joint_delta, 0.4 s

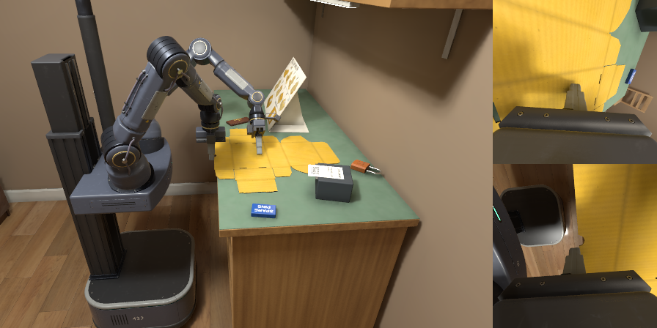R joints -17 35 20 116 -37 50 -26, 346 -27 14, 0 0 -100, 100 0 0, 0. L joints 1 50 14 84 14 45 -2, 541 -6 16, 0 -65 -76, -1 -76 65, 0. Torso joints 425. Base. Camera 356 -1160 626, 10 86 -50, 99 -10 2

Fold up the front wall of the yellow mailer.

R507472518461530558463500 L497506495500496497502500 B500500500
